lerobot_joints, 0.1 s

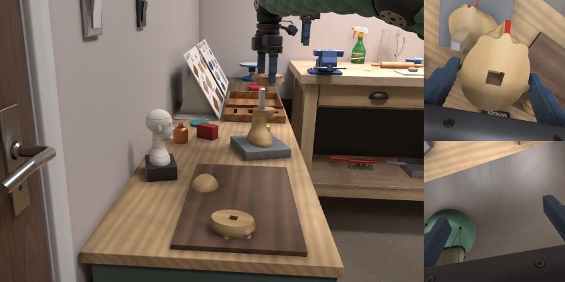R joints 145 72 -125 92 -74 107 -162, 676 -640 1096, 0 0 -100, 0 -100 0, 110. L joints 117 -8 -107 61 124 -86 86, 803 -312 1014, 0 0 -100, -37 93 0, 79. Torso joints 457. Camera 784 937 1207, 13 -94 -30, -99 -15 1
{"right_j1.pos": 144.8, "right_j2.pos": 71.5, "right_j3.pos": -125.1, "right_j4.pos": 92.2, "right_j5.pos": -74.0, "right_j6.pos": 106.7, "right_j7.pos": -162.1, "right_grip.pos": 100, "left_j1.pos": 117.4, "left_j2.pos": -8.3, "left_j3.pos": -107.1, "left_j4.pos": 60.9, "left_j5.pos": 123.7, "left_j6.pos": -86.2, "left_j7.pos": 85.9, "left_grip.pos": 72, "t1.pos": 456.9}

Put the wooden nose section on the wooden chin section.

{"right_j1.pos": 144.8, "right_j2.pos": 71.5, "right_j3.pos": -125.1, "right_j4.pos": 92.2, "right_j5.pos": -74.0, "right_j6.pos": 106.7, "right_j7.pos": -162.2, "right_grip.pos": 100, "left_j1.pos": 116.1, "left_j2.pos": -11.7, "left_j3.pos": -106.8, "left_j4.pos": 56.1, "left_j5.pos": 122.8, "left_j6.pos": -86.8, "left_j7.pos": 85.1, "left_grip.pos": 63, "t1.pos": 456.9}
